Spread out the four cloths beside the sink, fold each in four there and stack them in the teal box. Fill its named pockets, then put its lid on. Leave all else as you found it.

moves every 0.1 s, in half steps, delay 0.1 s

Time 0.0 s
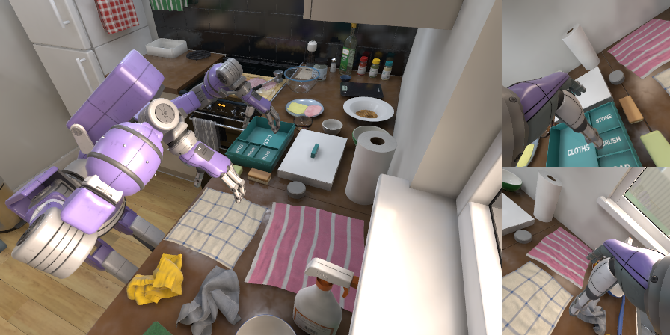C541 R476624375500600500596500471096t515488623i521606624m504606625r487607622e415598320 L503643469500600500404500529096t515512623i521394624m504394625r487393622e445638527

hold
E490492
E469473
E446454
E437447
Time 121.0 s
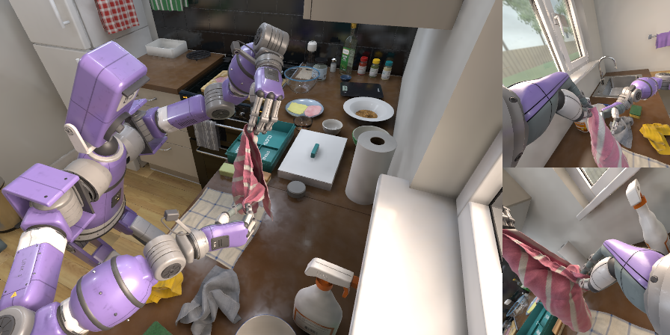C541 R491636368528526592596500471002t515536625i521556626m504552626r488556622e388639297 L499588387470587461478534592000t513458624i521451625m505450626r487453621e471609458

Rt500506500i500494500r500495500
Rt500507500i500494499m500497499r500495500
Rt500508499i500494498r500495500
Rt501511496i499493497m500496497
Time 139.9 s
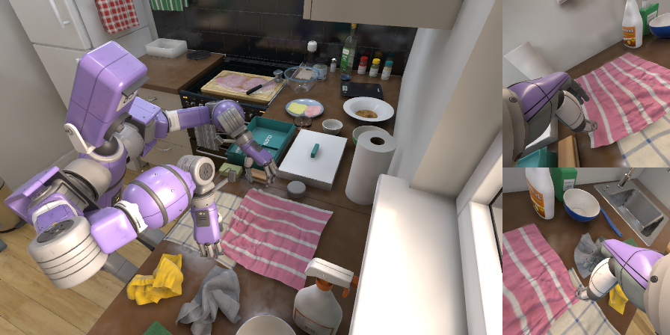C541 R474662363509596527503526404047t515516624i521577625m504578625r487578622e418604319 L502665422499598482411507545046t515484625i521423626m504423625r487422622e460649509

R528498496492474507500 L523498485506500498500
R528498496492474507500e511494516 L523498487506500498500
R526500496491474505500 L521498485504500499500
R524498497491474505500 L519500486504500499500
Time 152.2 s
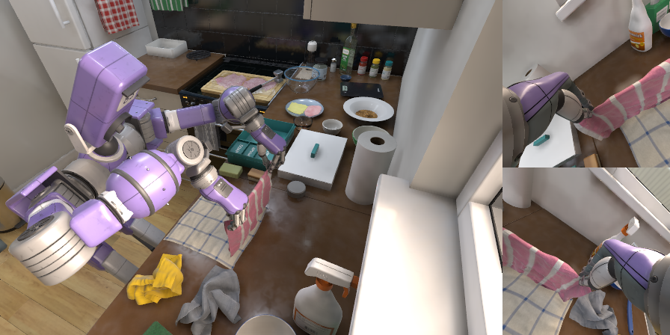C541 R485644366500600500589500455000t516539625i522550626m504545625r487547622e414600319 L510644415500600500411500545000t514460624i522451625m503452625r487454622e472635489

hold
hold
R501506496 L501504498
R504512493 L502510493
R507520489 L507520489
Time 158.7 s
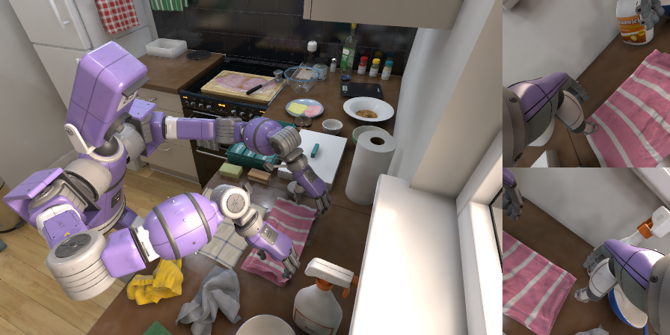C541 R509661346500600500591501459052t515513625i521580625m504580626r488580622e421612317 L537667395502600503428499569052t515487625i521419625m504420625r488420621e475642466

R460482491500496500500 L474498489499536498500
R464484490500496500500 L476500488499534498500
R467484489500496500500 L478500490499532498500
R469486488501496502500 L480502489499530498500
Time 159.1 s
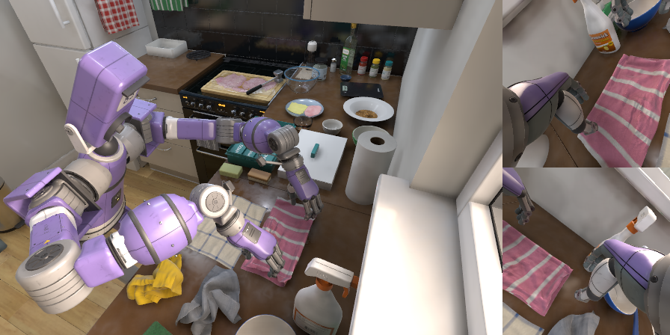C541 R500657344501600500593499463052t515513625i521580625m504580626r488580622e413611312 L531667392505600503449500586052t515487625i521419625m504420625r488420621e475643467

R469486488501496502500 L482502489499530498500
R469486488 L483504491499528498500e501498498
R469486488500498500500 L483504491499528498500
R471486488500496500500 L482504489499530498500
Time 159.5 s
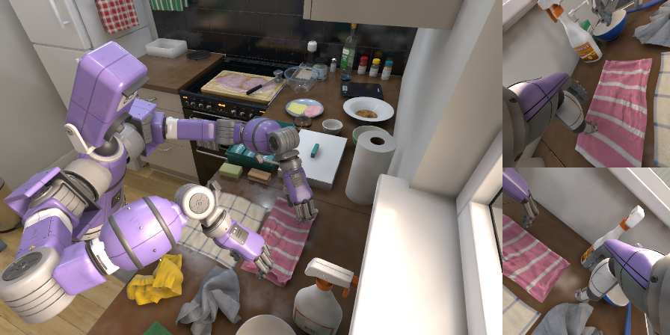C541 R493654342500600500594500465052t515513625i521580625m504580626r488580622e407611308 L527667390507600501470501595052t515487625i521419625m504420625r488420621e475644466

R471486486 L481506487499530498500
R470486484500498500500 L482508489499530498500
R473488485500498500500 L484508490499528498500
R473490485501496502500e472496490 L484510488499530498500
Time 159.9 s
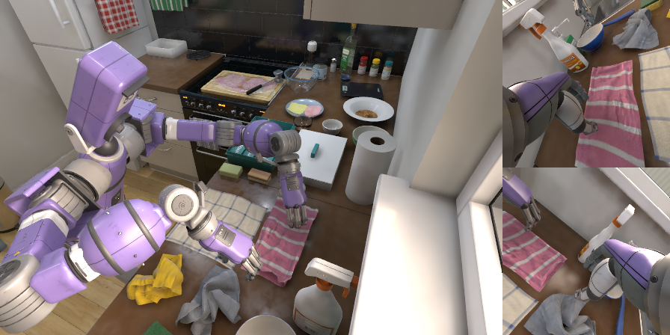C541 R487650339501600500594499467052t515513625i521580625m504580626r488580622e400611304 L524668387509600499492502600052t515487625i521419625m504420625r488420621e475645464

R473490485 L486510488500530500500
R471492481500498500500 L486510488500530500500
R471492481 L486512488499528498500
R472492483500498500500 L485514486499528498500
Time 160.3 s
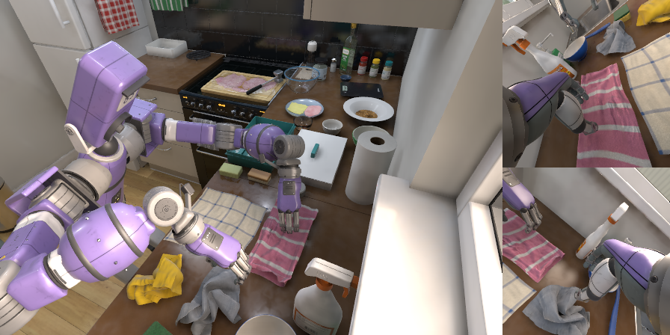C541 R481648335500600500595500469052t515513625i521580625m504580626r488580622e394611302 L520671385509600496514502599052t515487625i521419625m504420625r488420621e475645460

R475494485 L488514487500528500500
R478498484500498500500 L488512489500526500500
R483498484e483518491 L491512490500522500500
R483498486e488516493 L493512492500518500500
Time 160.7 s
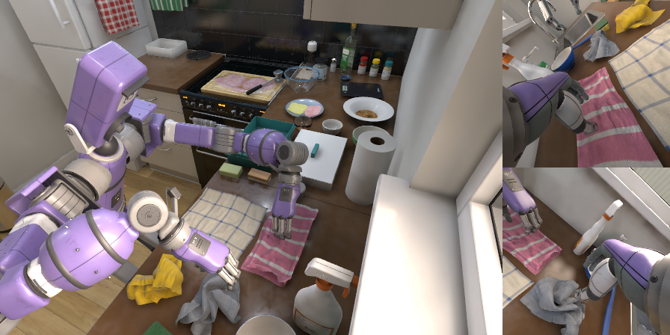C541 R475647332501600500596499470052t515513625i521580625m504580626r488580622e388613299 L517674382509599494535503594052t515487625i521419625m504420625r488420621e474645455

R489500491e490510495 L496508493500512500500
R494500493 L497504497500508500500
R497500497
L500502500
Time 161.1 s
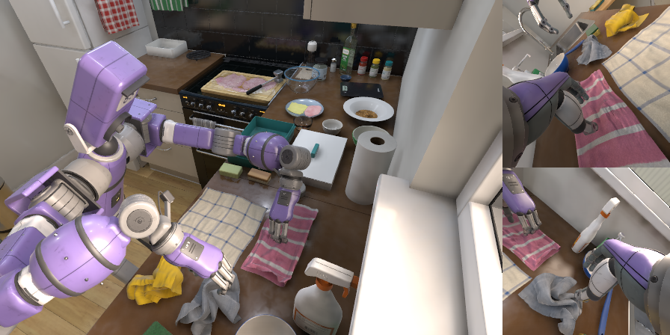C541 R472647329501600500596499471052t515513625i521580625m504580626r488580622e385616298 L516675380508599493544503590052t515487625i521419625m504420625r488420621e474644451

hold
hold
L500504500
L501510502500502500500
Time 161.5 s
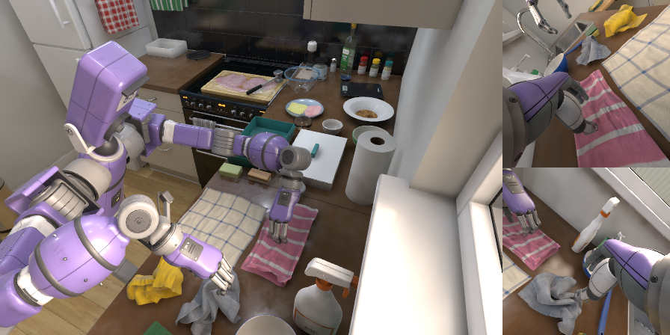C541 R472647329501600500596500471052t515513625i521580625m504580626r488580622e385616298 L516676380508599493544503590052t515487625i521419625m504420625r488420621e474644451

L501516502502502501500
L501518502
L501520504501502502500
L502522506501502502500
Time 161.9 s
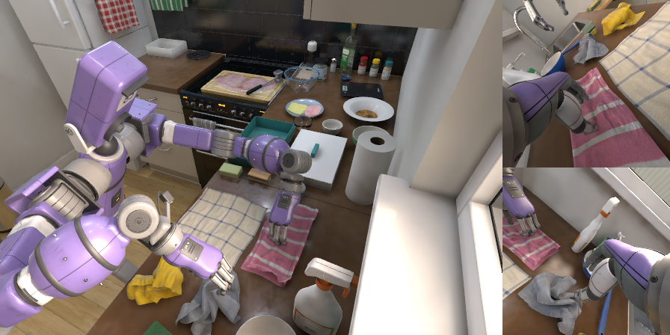C541 R472647329501600500596500471052t515513625i521580625m504580626r488580622e385616298 L516679381507600494546502589052t515487625i521419625m504420625r488420621e473645450

L501518504501500502500
L502516501501500502500
L502514501
L500510500
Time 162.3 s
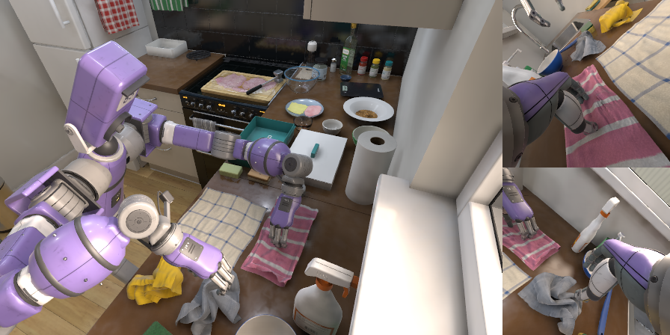C541 R472647329501600500596500471052t515513625i521580625m504580626r488580622e385616298 L517683381506600494546502589052t515487625i521419625m504420625r488420621e473647449

hold
hold
L500502500501500502500t500497500i500503500m500503500r500503500
Lt500495500i500505500m500505500r500505500
hold
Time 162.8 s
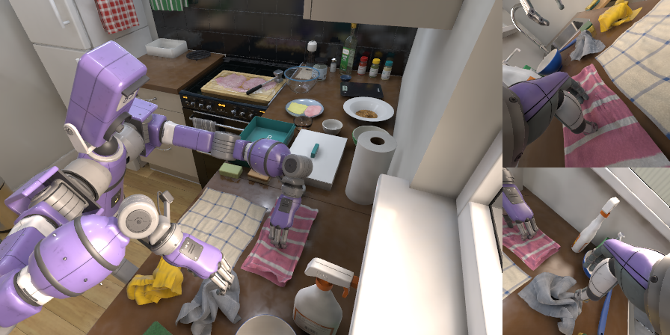C541 R472647329501600500596500471052t515513625i521580625m504580626r488580622e385616298 L517683381505600495546502589051t515487625i521420625m504420625r488420621e473647449

Lt500495500i500505500m500505500r500505500
Lt500495500i500505500m500505500r500505500
Lm500505500r500505500
Lt500495500i500504500m500505500r500505500
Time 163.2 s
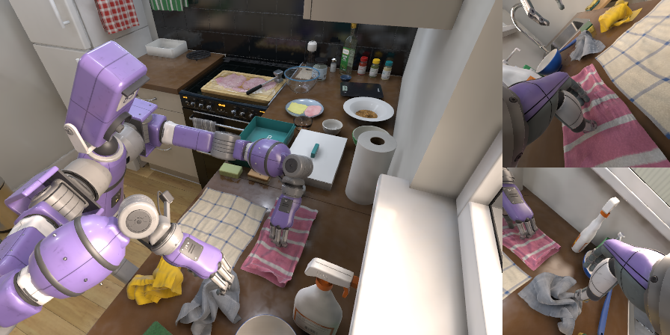C541 R472647329501600500596500471052t515513625i521580625m504580626r488580622e385616298 L517683381505600495546502589040t515482625i521427625m504427625r488427621e473647449

Lt501495500i500504500m500505500r500505500
Lt501495500i500504500m500505500r500505500
Lt501494500i500504500m499505500r500505500
Lt500494500i500504500m499505500r500505500
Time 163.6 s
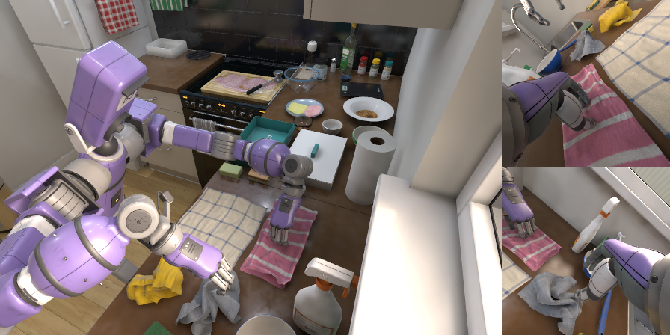C541 R472647329501600500596500471052t515513625i521580625m504580626r488580622e385616298 L517683381505600495546502589030t515478625i521431625m505433625r488433621e473647449

Lt500494500i500504500m500505500r500505500
Lt500494500i500505500m500505500r500505500
Lt500494500i500505500m500505500r500505500
Lt500494500i500505500m500505500r500505500
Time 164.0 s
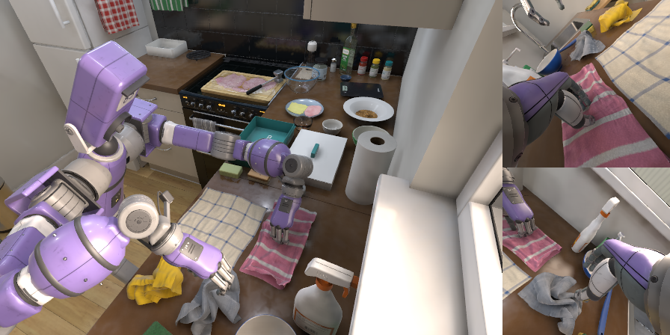C541 R472647329501600500596500471052t515513625i521580625m504580626r488580622e385616298 L517683381505600495546502589017t515471625i521437625m504440625r488440621e473647449

Lt501494500i500505500m500505500r500505500
Lt501494500i500505500m500505500r500505500
Lt501493500i500505500m500506500r500505500
Lt500493500i500505500m500506500r500505500
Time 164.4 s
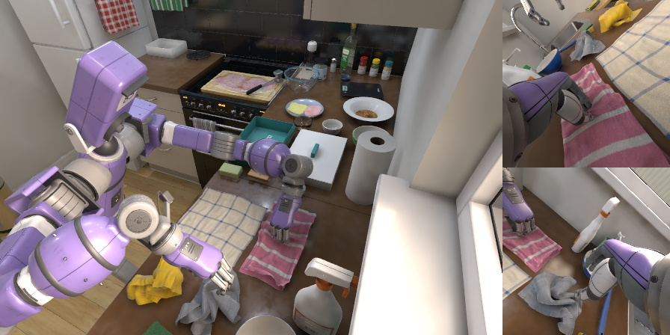C541 R472647329501600500596500471052t515513625i521580625m504580626r488580622e385616298 L517683381505600495546502589007t515466625i521442626m504445626r488445622e473647449

Lt500493499i500506499m500506499r500505500
Lt500491499i500506499m500505499r500505500
Lt500494499i500506499
Lt500497499i500506499
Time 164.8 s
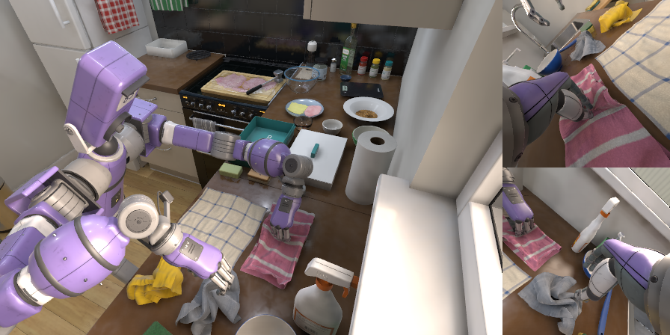C541 R472647329501600500596500471052t515513625i521580625m504580626r488580622e385616298 L517683381505600495546502589000t515461626i521447626m503450626r487451622e473647449

Lt500494498i500503499
Lt502479493i499510496m501507497
Lt504465484i498517492m502511494
L501504502t506455476i498522488m502514492
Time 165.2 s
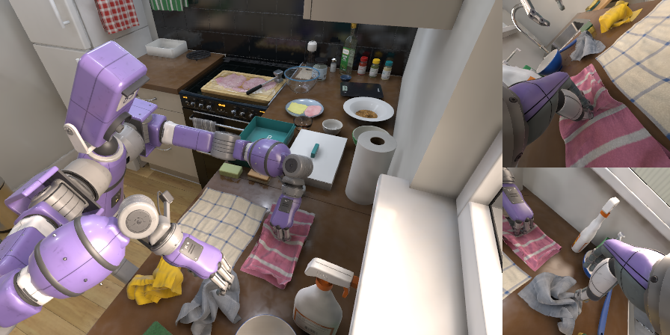C541 R472647329501600500596500471052t515513625i521580625m504580626r488580622e385616298 L517683381505600495546503589000t515462626i521450625m503451626r487453622e473647449

hold
Li497523488
hold
hold
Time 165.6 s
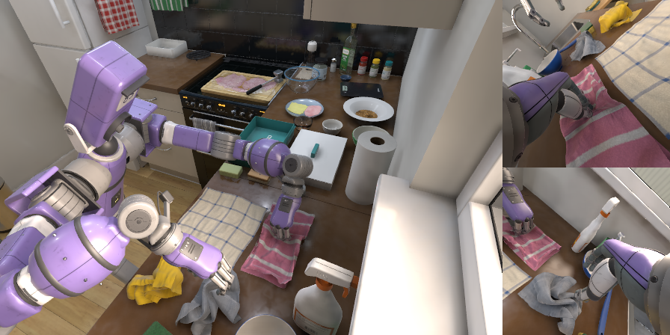C541 R472647329501600500596499471052t515513625i521580625m504580626r488580622e385616298 L516683381505600494546503589000t515458625i521448626m503451626r487453622e473647449

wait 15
L500498500
L500490500499500498500
L500480500
L500470500499500498500
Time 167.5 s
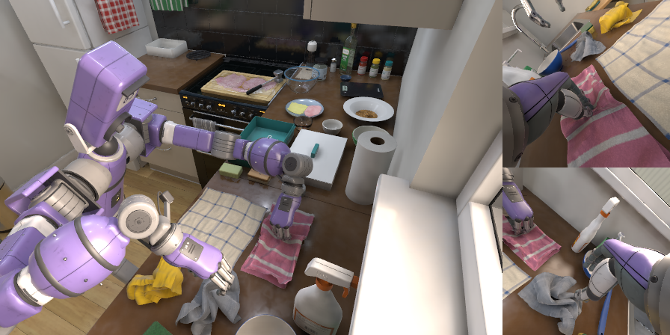C541 R472647329501600500596500471052t515513625i521580625m504580626r488580622e385616298 L517682381506600494546502589000t515458625i522448626m503451626r487453622e473647450

L500460500499500498500
L500454500499500496500
L498452501
L498456499501500498500
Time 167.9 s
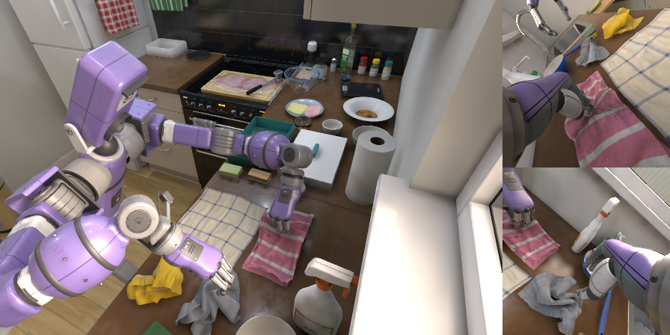C541 R472647329501600500596500471052t515513625i521580625m504580626r488580622e385616298 L516673381508600494546502589000t515458625i522448626m503451626r487453622e474643450

L497454497e502466499
L495454497501500498500e502468501
L495454497
L494456495499500498500
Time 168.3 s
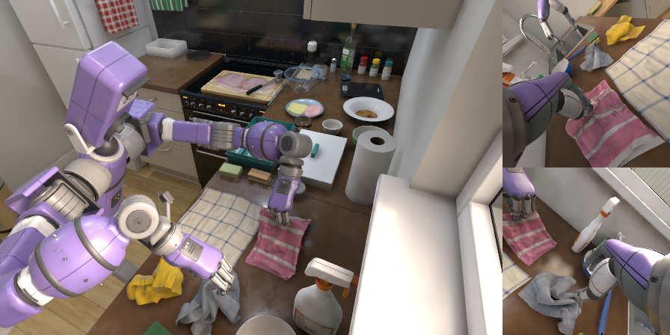C541 R472647329501600500596500471052t515513625i521580625m504580626r488580622e385616298 L516663381510599495546500589000t515458625i522448626m503451626r487453622e474637450

L494458493499500498500
L493462492499500496500
L492462486
L488464481499500498500
